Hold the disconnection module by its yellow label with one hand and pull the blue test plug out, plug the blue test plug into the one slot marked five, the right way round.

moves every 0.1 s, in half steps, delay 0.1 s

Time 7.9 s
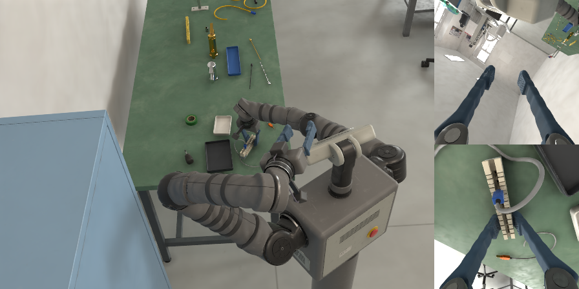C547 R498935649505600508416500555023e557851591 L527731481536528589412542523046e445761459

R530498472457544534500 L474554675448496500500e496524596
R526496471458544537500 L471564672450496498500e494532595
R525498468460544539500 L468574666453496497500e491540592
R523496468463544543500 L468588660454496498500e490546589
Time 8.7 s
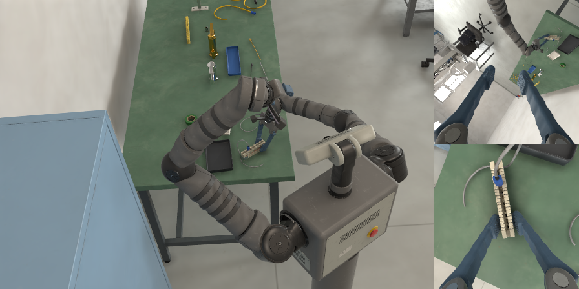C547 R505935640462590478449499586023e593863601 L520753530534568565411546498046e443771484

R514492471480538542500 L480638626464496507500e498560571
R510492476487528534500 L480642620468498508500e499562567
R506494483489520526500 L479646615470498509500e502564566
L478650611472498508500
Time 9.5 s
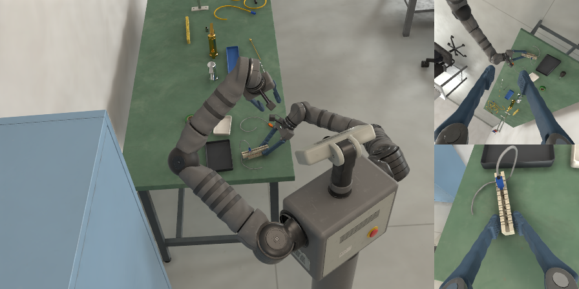C547 R508933634432571481473500596023e617878594 L513801570525590536408534480046e444794507

L476660597484496510500e515574551
L475660595486496510500e516574547
L476662593488496511500e517574545
L474662591492498512500e521576545
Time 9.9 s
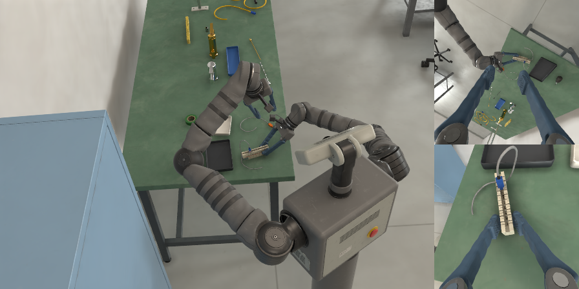C547 R508933634432571481473500596023e617878594 L510826586520594528407527475046e446805515

L474664591494498513500e524576542
L472664585496498513500e525578540
L472666585498496514500e530580537
L471668581499496515500e530582535
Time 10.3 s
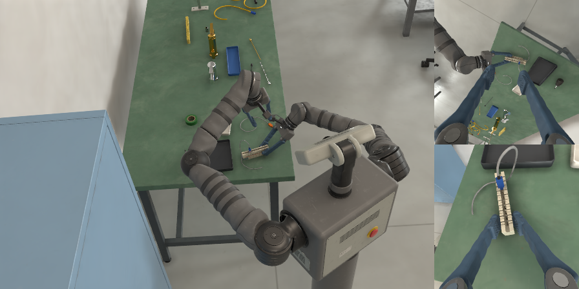C547 R508933634432571481473500596023e617878594 L507848598514596524406521474046e449814521

L470668579501498515500e534582532
L469670576503500518500e535570528
L468670572504500518500e537568527
L469674563504500518500
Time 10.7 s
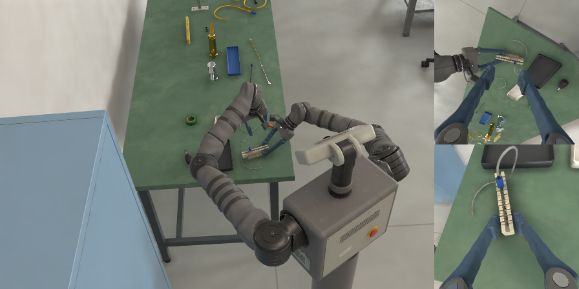C547 R508933634432571481473500596023e617878594 L502879612505597523405512472046e457829527

L470672553504500518500e539566521
L472658539505502516500e535560516
L479632525504502514500e528554509
L485598514
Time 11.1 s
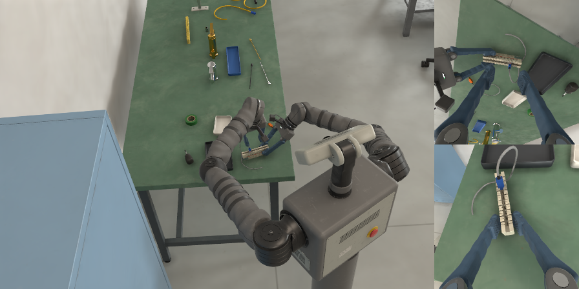C547 R508933634432571481473500596023e617878594 L497905620496597524404503473046e463839530

L491566508
L494536504501500503500
L497518501
hold
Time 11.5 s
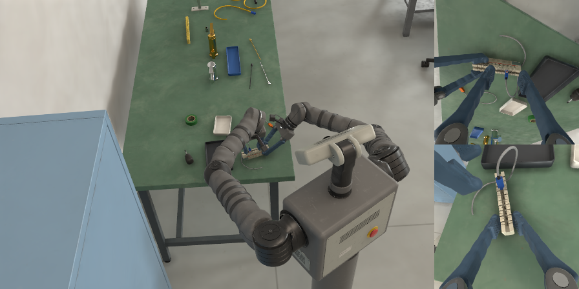C547 R508933634432571481473500596023e617878594 L496916622494597525404500473046e465843530

hold
hold
R500502500500498500500 L498508506500500500478
R500502500500496500500 L494518511500498500500
R500502500500494500500 L492528518500496500500
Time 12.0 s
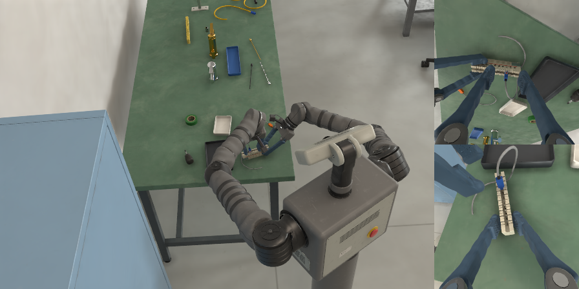C547 R508933634432570481473500596023e616878594 L496917622493597525404500473046e465844531

R500502500 L491532522500494500500
L489532526
R500502500500498500500 L489530528500496500500
L491524528
